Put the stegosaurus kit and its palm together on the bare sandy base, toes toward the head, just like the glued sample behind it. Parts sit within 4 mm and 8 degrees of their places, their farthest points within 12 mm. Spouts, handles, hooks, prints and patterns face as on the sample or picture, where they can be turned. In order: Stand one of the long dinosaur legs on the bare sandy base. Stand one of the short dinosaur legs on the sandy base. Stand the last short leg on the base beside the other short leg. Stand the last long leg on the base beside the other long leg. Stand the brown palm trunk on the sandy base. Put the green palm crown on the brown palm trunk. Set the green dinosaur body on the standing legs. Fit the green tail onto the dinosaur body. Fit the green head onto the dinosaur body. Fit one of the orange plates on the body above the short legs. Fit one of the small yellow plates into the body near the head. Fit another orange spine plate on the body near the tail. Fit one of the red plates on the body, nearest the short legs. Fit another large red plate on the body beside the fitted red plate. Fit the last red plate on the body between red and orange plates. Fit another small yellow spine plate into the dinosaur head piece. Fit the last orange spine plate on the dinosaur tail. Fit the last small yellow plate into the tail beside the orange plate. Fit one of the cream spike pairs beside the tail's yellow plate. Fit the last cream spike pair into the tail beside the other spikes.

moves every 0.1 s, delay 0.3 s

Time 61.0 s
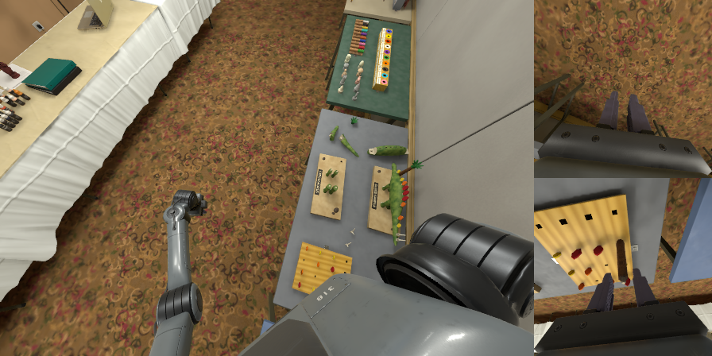C569 R571721200467594509474500403035e638612236 L420724295500600501493499600020e444640214

R500506500
hold
R500501500
R500500500500499500465
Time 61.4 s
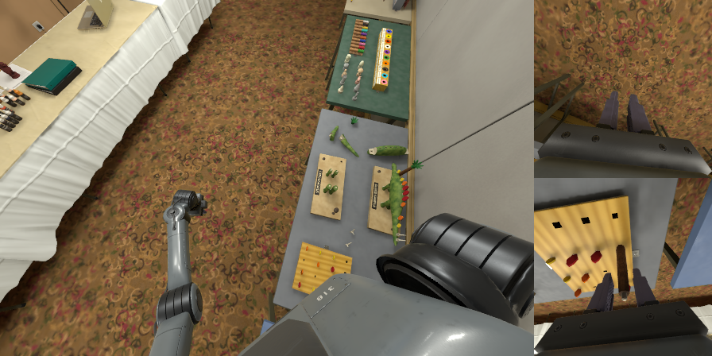C569 R571727199467594509475500403035e636615235 L420724295500600501493499600020e444640214

hold
R500500500
hold
hold
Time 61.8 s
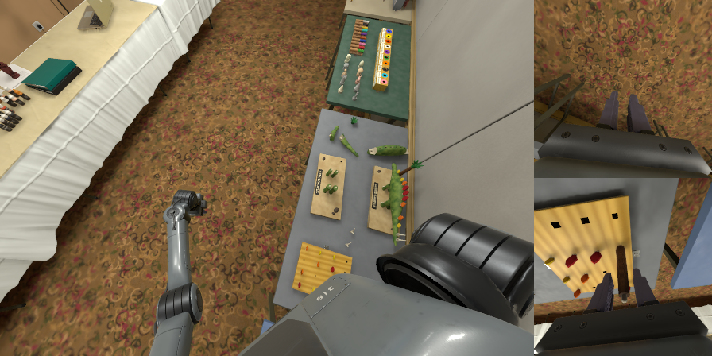C569 R571727200467594508476500403035e636616236 L420724295500600501493499600020e444640214

hold
hold
hold
hold
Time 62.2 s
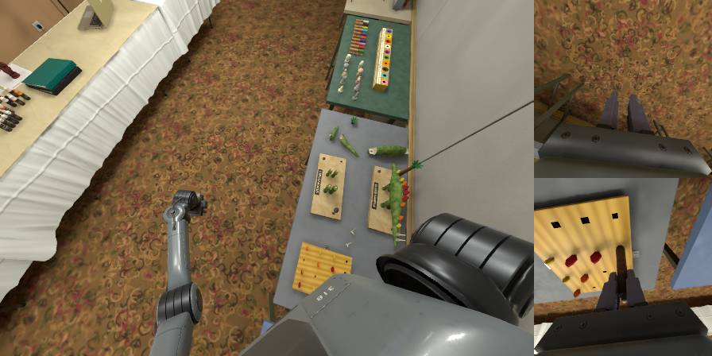C569 R571727199467594508476500403017e636616236 L420724295500600501493499600020e444640214

hold
R500497500
R500494500
R500489500
R500483500
R501476500
R501472501500501500500
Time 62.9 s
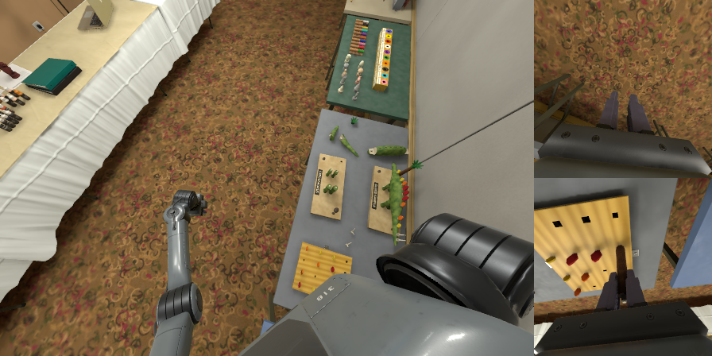C569 R571725200467594508476500403016e636615236 L420724295500600501493499600020e444640214

R502472507500502500500e508488510
R503475514500504500500
R506483526500506499500
R508490534499508499500
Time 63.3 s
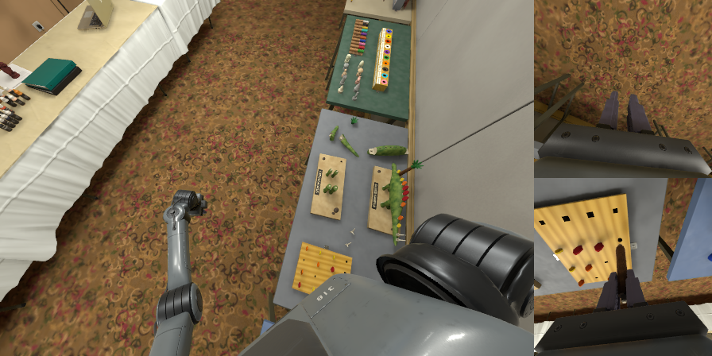C569 R571714200467594508475500403016e640611237 L421724295500600501493499600020e444640214

R510496544499511499500
R513501551499513498500
R514503554499514498500
R513504554498514498500
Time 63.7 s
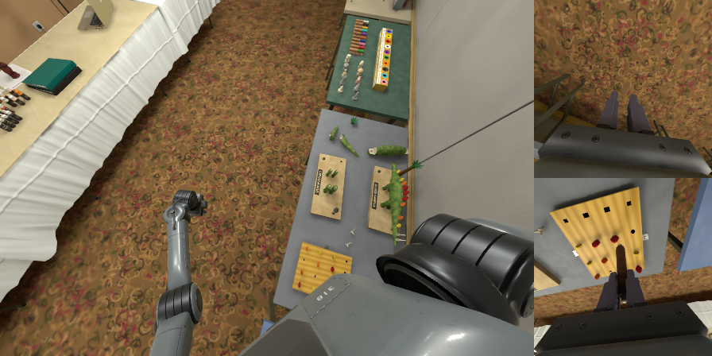C569 R574708212469595511465499406016e643605246 L420724295500600501493499600020e444640214

R513504554498513498500
R514503554499513498500
R514503554499514498500
R514503554499514499500
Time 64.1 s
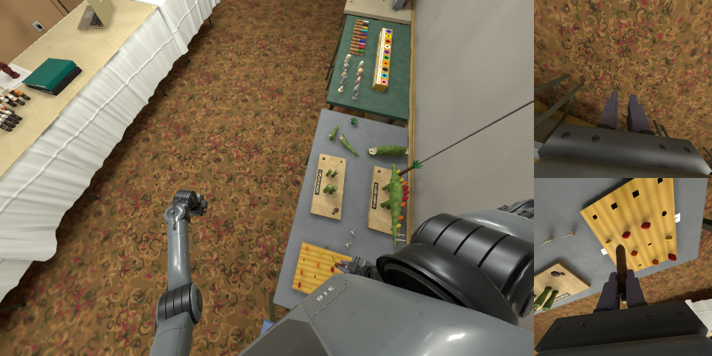C569 R580709236475596514446498416016e645598262 L420724295500600501493499600020e444640214

R514503554499514499500
R514503554500514499500
R513504554500514499500
R513504554500514499500
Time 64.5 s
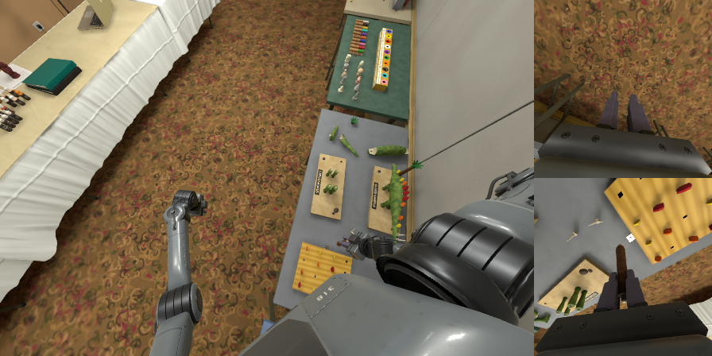C569 R586710260480596518430499429016e643589278 L420724295500600501493499600020e444640214

R514503554500514499500
R514503554500514499500
R514503554501514499500
R513503553501514500500
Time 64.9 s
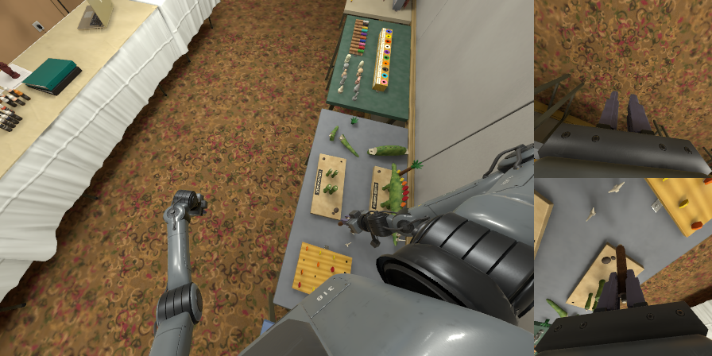C569 R592712284486597521416500445016e640581289 L420724295500600501493499600020e444640214

R513503553501514500500
R514502554501514499500
R514502554501514500500
R513503554502514500500
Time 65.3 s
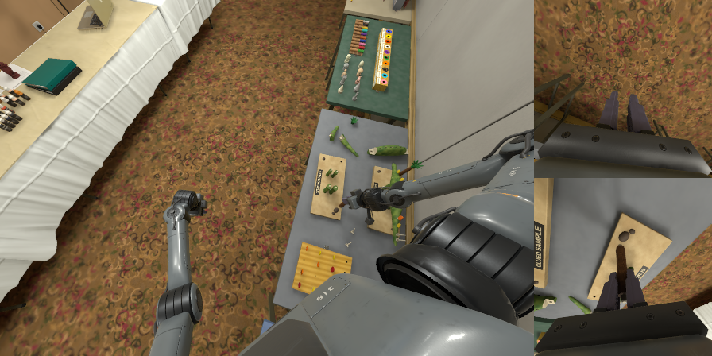C569 R598714308492597525407501465016e638577293 L420724295500600501493499600020e444640214

R513503553502514500500
R514503553502513500500
R514503554503513500500
R513503553503514500500
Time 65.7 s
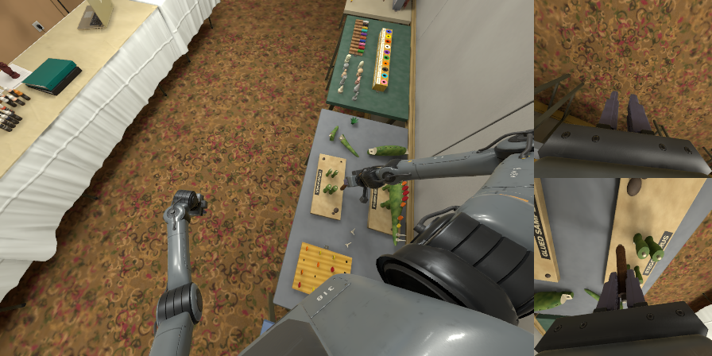C569 R604715332498596528401502485016e637580294 L421724295500600501493499600020e444640214

R513503552503513500500
R513503550503512501500
R511503543502511500500
R508504534502509500500
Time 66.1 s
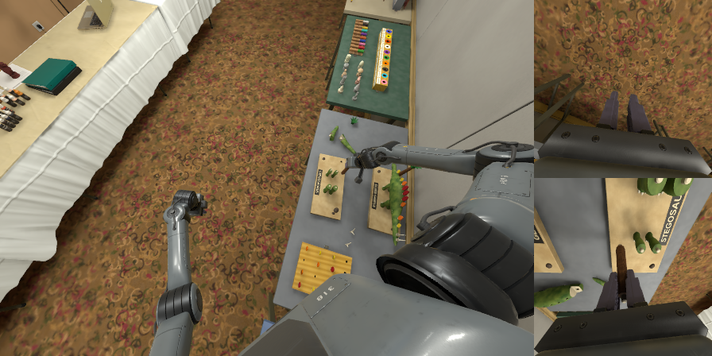C569 R610716356503595531400501506016e635591293 L420724295500600501493499600020e444640214

R505505522501506500500
R504506512
R502505506501501499500
R500505502
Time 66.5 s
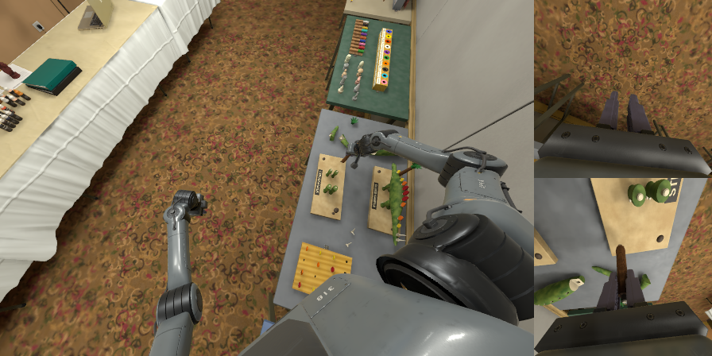C569 R614718374507594533402500522016e627603295 L420724295500600501493499600020e444640214

R500504500500500500500
hold
hold
R500500500
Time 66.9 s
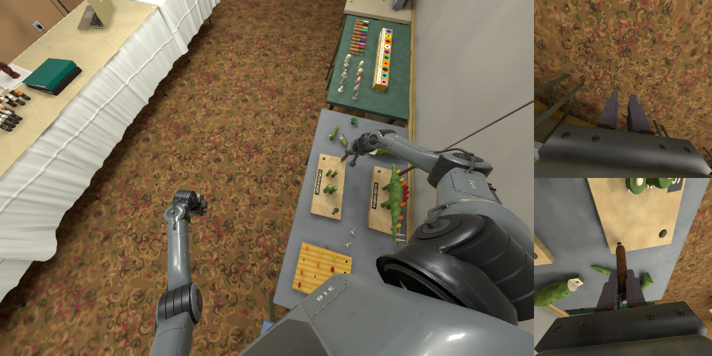C569 R615721376508594534403500523016e624607296 L420724295500600501493499600020e444640214

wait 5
R501502500500501500500
R501504500
R500504500
R500504500
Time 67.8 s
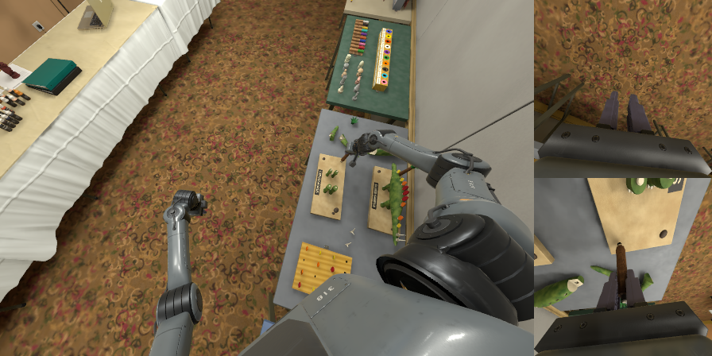C569 R615721376508594534403500523016e623607296 L421724295500600501493499600020e444640214

R501504500
R500504499499500500500
R500505498
R499506497
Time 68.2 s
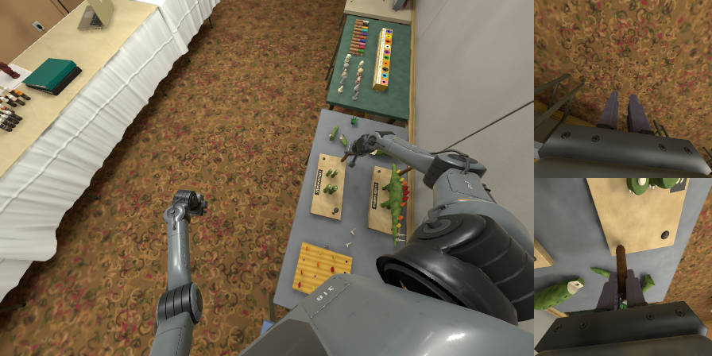C569 R615723376508594533403500524016e622609296 L421724295500600501493499600020e444640214

hold
hold
R499506496
R499508496
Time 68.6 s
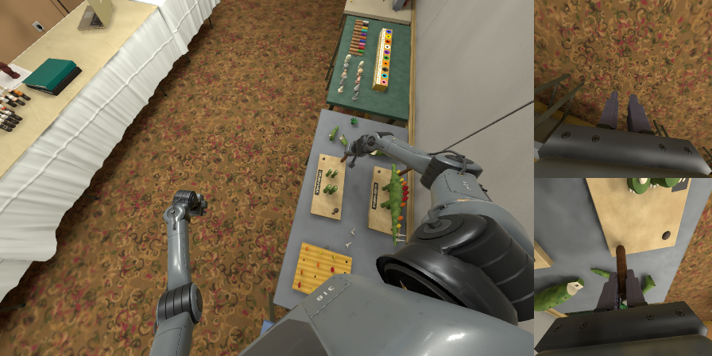C569 R615724376509594533403500524016e621610296 L421724295500600501493499600020e444640214

R499509496
R499509495
R499509495
R499509495
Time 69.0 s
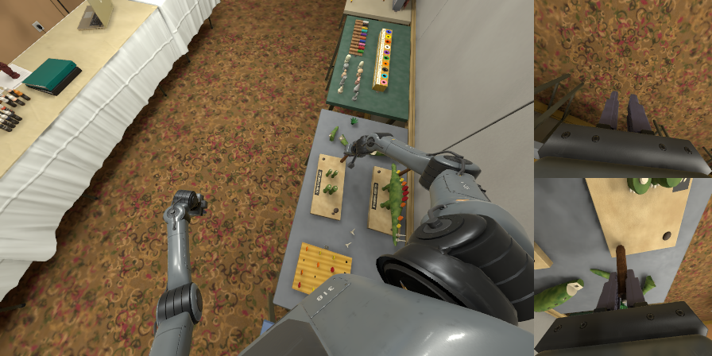C569 R615725376509594534403500524016e621611296 L421724295500600501493499600020e444640214

R499509494498500500500
R498509493
R498509493
hold
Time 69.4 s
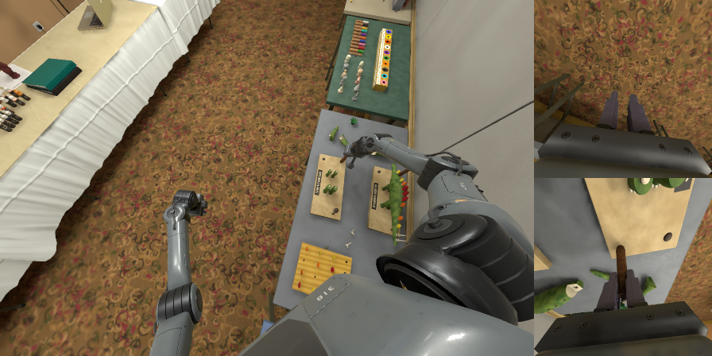C569 R615726376508594534403500524016e620612296 L421724295500600501493499600020e444640214

hold
R499507495 L499497498
R499505496499500500513 L499492498
R500502498 L499486498
R500500500 L500481499
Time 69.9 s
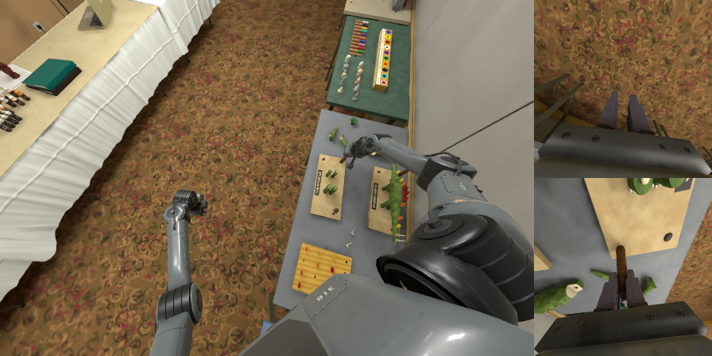C569 R615726376509594534403500524016e620612296 L421724295500600501493499600020e444640214

L501480499499500500500
R500499500 L501483500
R500495500 L500487500
R500490500 L499491500
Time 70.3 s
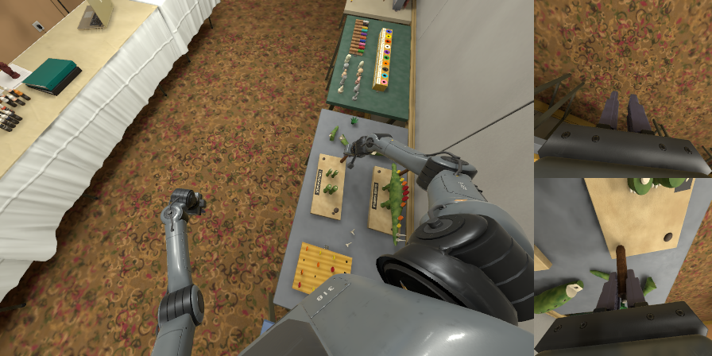C569 R615726376509594533403501524023e620612296 L420718295500600501493499600020e445641212

R500481501e512483501 L500495500
R501473501e516476502 L500497500
R499470501501500501500 L501498500
R495472501 L501498500
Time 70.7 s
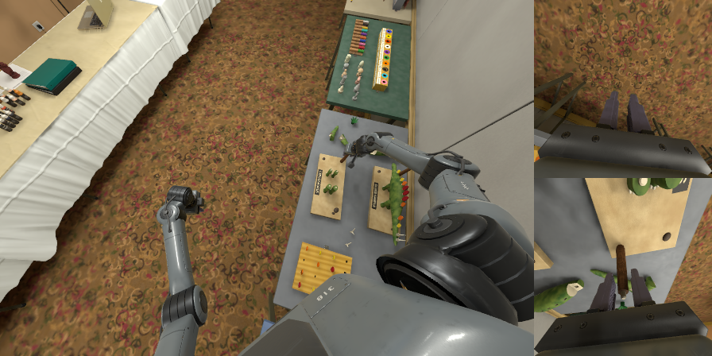C569 R615724376509594533403501524029e621610296 L421712295500600500493500600020e447641212

R489476504502501503500 L500498500
R483481508504502505500
R477485510505503507500 L500498500
R473489511506504507500 L500498499
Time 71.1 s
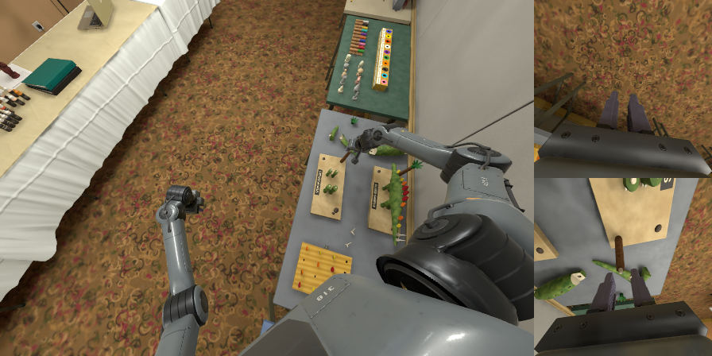C569 R614712376508594534403500524029e628600296 L421711295500600500493500600020e447641212

R471489513507504508500 L500498500
R470489511507504508500 L500498500
R471488512507504508500 L500498500
R471488512506503508500 L500498500
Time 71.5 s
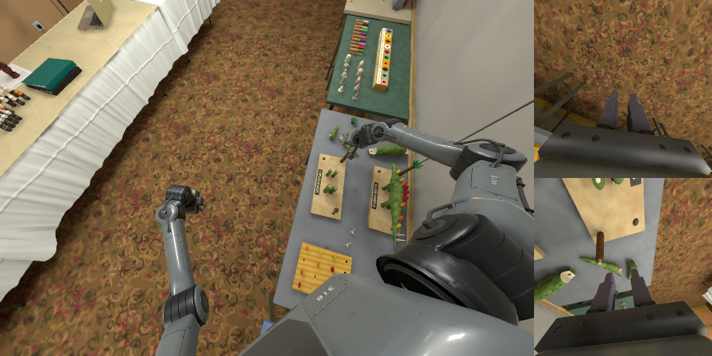C569 R605704380501591541405489528029e630597296 L421710295500600500493500600020e447642212

R471488511506503508500
R471487511506503508500 L500499500
R471487511506503508500 L500499500
R471486512506503508500
